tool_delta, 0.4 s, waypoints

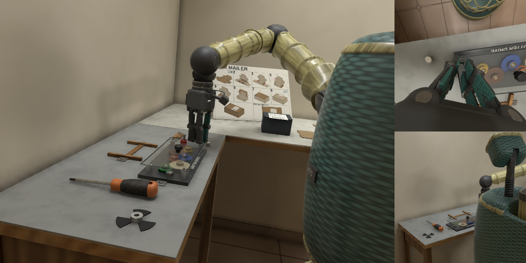R 24 242 880, 0 100 0, -59 0 -81, 15. Base. Camera 293, 2 25 97, 100 -9 0

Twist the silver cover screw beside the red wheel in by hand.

R505511502500500403500
